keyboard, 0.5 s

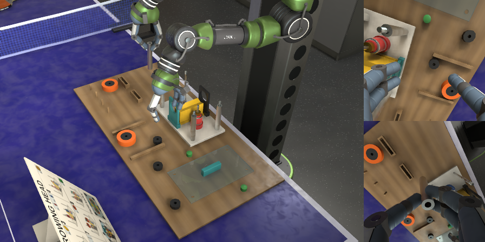R -97 672 1144, 7 100 -1, 99 -6 8, 5, tips 0 -11 144, 12 10 146, -12 12 146. L -29 759 906, 4 100 2, -69 4 -72, 69, tips 0 44 145, 12 -43 147, -12 -43 147. Base. Camera 901, 1 66 75, 100 -2 0

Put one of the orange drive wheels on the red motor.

R> d90 r15 s11 l1 x5 L> a94 f54 w2 k1 q2 j2
